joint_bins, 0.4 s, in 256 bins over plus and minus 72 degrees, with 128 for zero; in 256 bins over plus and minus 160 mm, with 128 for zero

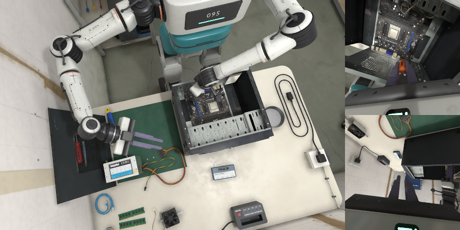R joints 80 77 -80 87 140 -61 -70, 531 -305 1020, 36 77 -53, -91 42 0, 16. L joints 113 -7 -124 100 -56 53 114, 300 -57 849, -17 0 -99, 47 -88 -8, 20. Torso joints 346. Base. Camera 608 -260 1802, -22 5 -97, 25 97 -1

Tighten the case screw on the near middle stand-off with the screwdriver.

128 128 128 128 128 128 128 31 128 128 128 128 128 129 127 0 128 128 128 128
